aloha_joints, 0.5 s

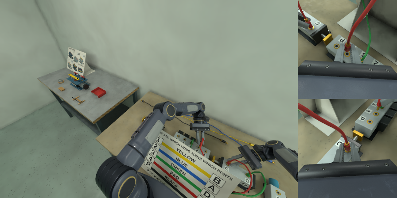R joints 22 72 13 50 1 96 43, 509 -199 81, -53 61 -59, 76 65 -1, 16. L joints -1 85 22 38 -1 99 54, 510 -18 108, -67 -46 -58, -56 83 0, 16. Torso joints 595. Base. Camera 42 47 795, 60 43 -68, 58 -81 0
[-0.014, 1.475, 0.379, 0.664, -0.012, 1.731, 0.937, 0.14, 0.375, 1.264, 0.234, 0.869, 0.018, 1.675, 0.745, 0.14, 0.595, 0.000, 0.000, 0.000]

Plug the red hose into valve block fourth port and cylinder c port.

[-0.003, 1.516, 0.370, 0.639, -0.020, 1.718, 0.905, 0.00, 0.375, 1.263, 0.234, 0.872, 0.017, 1.669, 0.745, 0.00, 0.595, 0.000, 0.000, 0.000]
